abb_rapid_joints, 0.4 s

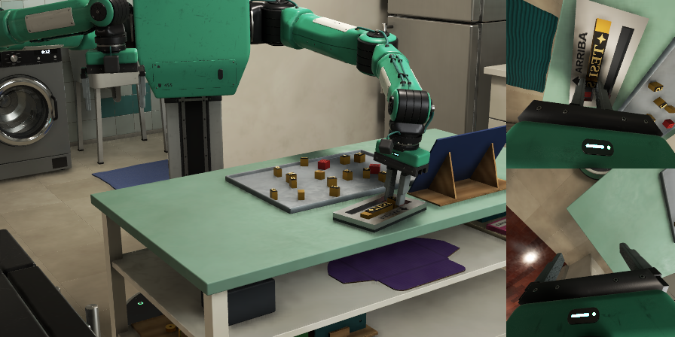R joints 96 43 -83 103 -84 99 -119, 574 -199 1100, 0 0 -100, 0 100 0, 110. L joints 82 33 -92 41 96 -87 135, 761 399 901, -11 -9 -99, -79 -60 14, 20. Torso joints 656. Base. Camera 2295 -88 1450, -95 11 -29, 12 99 -2
T_ROB_R: MoveAbsJ [95.7,43.1,-83.3,103.3,-83.6,99.2,-119.0], vmax, fine, tool0;
T_ROB_R: g_MoveTo 110.0;
T_ROB_L: MoveAbsJ [82.1,32.7,-91.7,40.6,96.2,-86.6,134.6], vmax, fine, tool0;
T_ROB_L: g_MoveTo 19.9;
Set_torso [656.0];
Set_base [0.0,0.0,0.0];

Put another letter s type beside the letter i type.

T_ROB_R: MoveAbsJ [95.7,43.0,-83.4,103.2,-83.6,99.2,-119.0], vmax, fine, tool0;
T_ROB_L: MoveAbsJ [82.1,35.2,-92.6,47.1,92.9,-82.3,139.0], vmax, fine, tool0;
T_ROB_L: g_MoveTo 0.0;
Set_base [0.0,0.1,0.0];
